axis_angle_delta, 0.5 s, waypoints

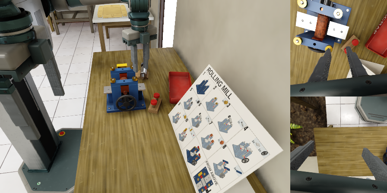R 368 -477 1139, 0 0 -100, 0 100 0, 128. L 561 -73 1019, 0 0 -100, 83 56 0, 40. Base. Camera 593 -789 1424, -1 79 -62, 100 2 0

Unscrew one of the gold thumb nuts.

right position: 0.0 0.0 0.0; rotation: -0.79 -0.61 0.03 0.1
left position: -5.2 2.7 1.7; rotation: 0.00 0.00 -1.00 70.0; gripper: 3.4
base: 0.0 0.1 0.0
